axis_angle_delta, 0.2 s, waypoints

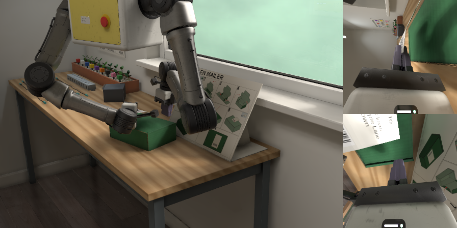R 190 -44 909, 1 18 -98, 100 0 1, 0. L 92 47 919, 77 63 -11, -14 0 -99, 0. Base. Camera -932 -1156 1421, 68 66 -31, 69 -73 -3

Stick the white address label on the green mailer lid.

right position: 0.0 0.0 0.0; gripper: 0.0
left position: 0.0 0.0 0.0; rotation: -0.23 -0.22 -0.95 0.1; gripper: 0.0
base: 0.0 0.0 0.0
